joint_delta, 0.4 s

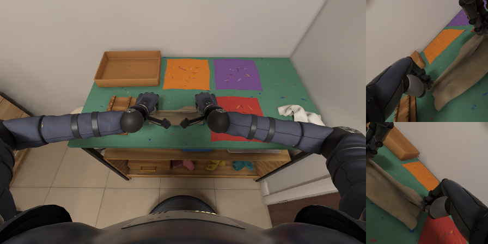R joints 50 36 -83 113 -2 -69 76, 535 -70 848, 34 1 -94, 92 20 34, 0, tips 15 38 124, 21 48 125, 4 46 125, -13 47 122, -28 49 110. L joints 57 45 -92 115 -1 -63 82, 535 120 849, 34 0 -94, -92 22 -33, 0, tips 12 -40 122, 21 -45 124, 2 -47 125, -13 -47 121, -27 -49 110. Torso joints 707. Base. Head 0 58. Camera 119 0 1404, 53 0 -85, 0 -100 0

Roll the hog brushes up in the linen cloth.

R486502495510466493510501t504530486i498482491m501492495r500500500l500500500 L482504498512463490513500t506475488i498515493m502508496r500500500l500500500 B500500500 E501500
